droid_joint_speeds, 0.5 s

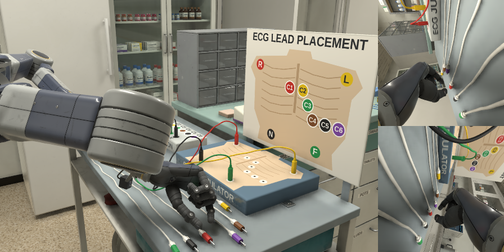R joints 52 87 -122 122 16 -104 61, 428 -347 37, 4 -82 -57, 100 1 5, 5, tips 15 32 125, 16 61 126, 6 44 74, -10 40 66, -21 39 59. L joints 50 81 -118 121 14 -109 58, 427 328 36, 2 82 -57, -100 -1 -5, 5, tips 15 -33 124, 16 -61 125, 6 -44 74, -10 -41 66, -22 -39 60. Torso joints 527. Base. Camera 108 -844 422, 48 82 -31, 86 -51 -1

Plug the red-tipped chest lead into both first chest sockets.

[-0.04, -0.12, -0.09, -0.09, -0.08, -0.02, 0.08, 0.94, 0.000, 0.000, 0.000, 0.000, 0.000, 0.000, 0.000, 0.000, 0.000, 0.000, 0.000, 0.000, 0.000, 0.000, 0.000, -0.03, -0.09, -0.11, -0.09, -0.08, 0.03, 0.08, 0.95, 0.000, 0.000, 0.000, 0.000, 0.000, 0.000, 0.000, 0.000, 0.000, 0.000, 0.000, 0.000, 0.000, 0.000, 0.000, -0.002, 0.000, 0.000, 0.000]
